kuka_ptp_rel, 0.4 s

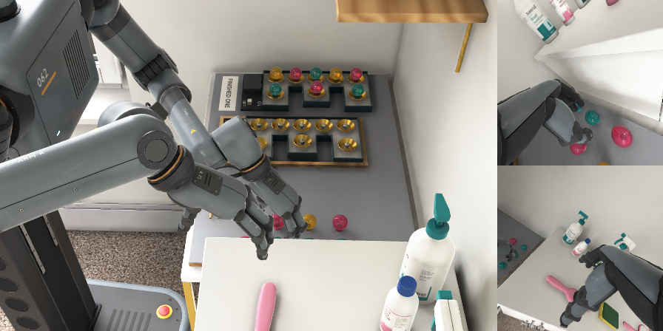R joints 71 111 -58 131 -92 61 -135, 449 -242 1161, -1 -1 -100, 100 1 -1, 96, tips 17 -13 122, 29 106 123, 6 107 125, -18 107 121. L joints 15 24 -51 108 6 -68 37, 497 5 860, 0 0 -100, -91 42 0, 46, tips 17 -16 123, 26 -78 125, 6 -78 124, -13 -40 67. Torso joints 726. Camera 586 -766 1850, -13 68 -72, 99 15 -3

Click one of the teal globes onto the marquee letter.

R: PTP_REL {A1 -0.10, A2 0.02, A3 -0.06, A4 -0.10, A5 -0.01, A6 -0.15, A7 -0.11}
L: PTP_REL {A1 0.17, A2 -0.49, A3 -0.18, A4 -0.54, A5 -0.34, A6 -0.10, A7 0.36}
L: GRIP(46.0)
